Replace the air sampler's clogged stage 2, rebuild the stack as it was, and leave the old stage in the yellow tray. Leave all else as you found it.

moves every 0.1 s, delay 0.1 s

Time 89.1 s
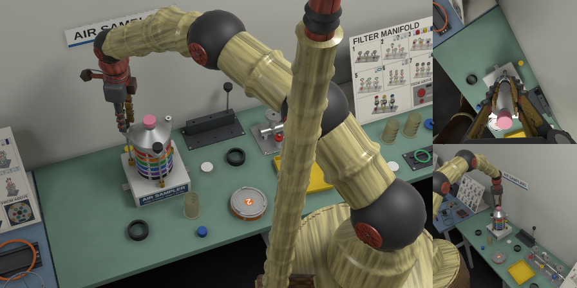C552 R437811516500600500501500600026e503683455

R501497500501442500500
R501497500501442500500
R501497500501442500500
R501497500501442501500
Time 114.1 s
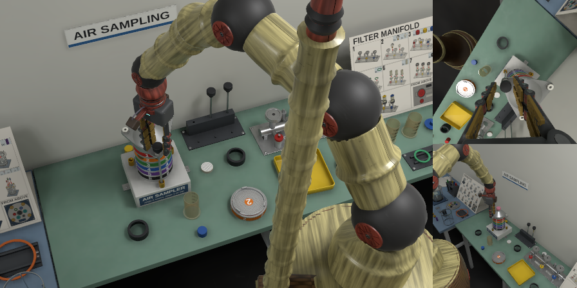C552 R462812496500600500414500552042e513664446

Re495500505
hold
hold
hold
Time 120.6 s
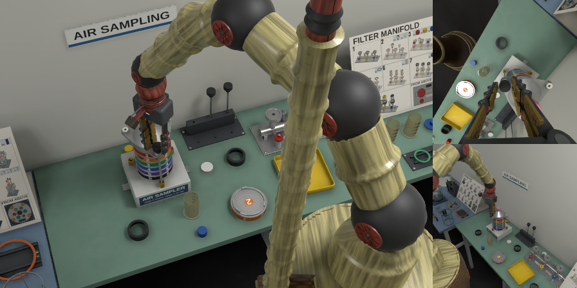C552 R461811496500600500421500561034e514663446

R501498499500554500500
R501498499500554501500
R501498499500554501500
R501498499500554500500
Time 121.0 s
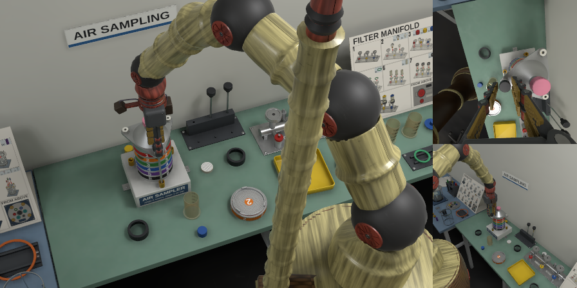C552 R461811496500600500497500600034e513663446

R502498499500551500500
R501498499500533500500
hold
hold
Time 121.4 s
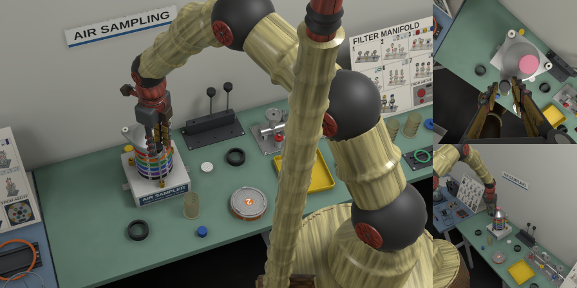C552 R461811496500600500551500586034e513664446

R501498498500500500484
hold
hold
hold
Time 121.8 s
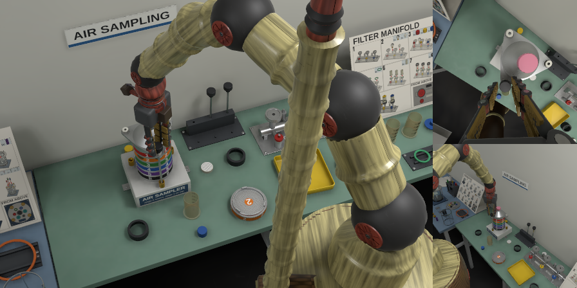C552 R461811496500600500553500585034e513664446

hold
R501498499
hold
hold
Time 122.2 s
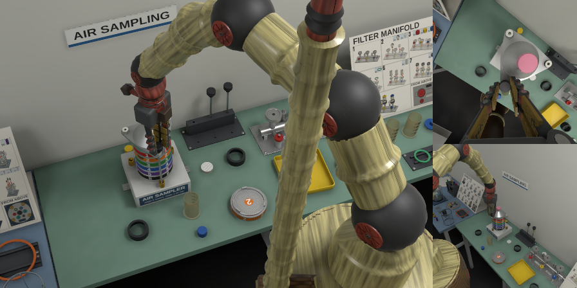C552 R461811496500600500553500585026e513664446

R501498499500496501500
R501498499500477500500
R501498499501456500500
R501498499500444500500
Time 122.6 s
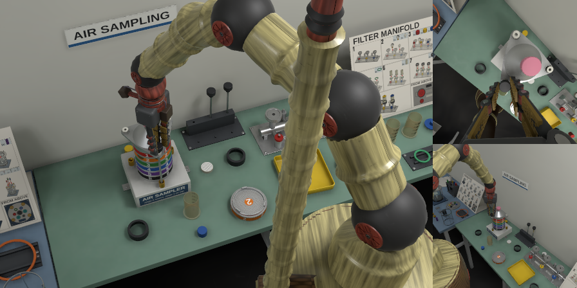C552 R461811496500600500533500594026e513664446

R501498499500442500500
R501498499501442500500
R501498499500442500500
R501498499500442500500
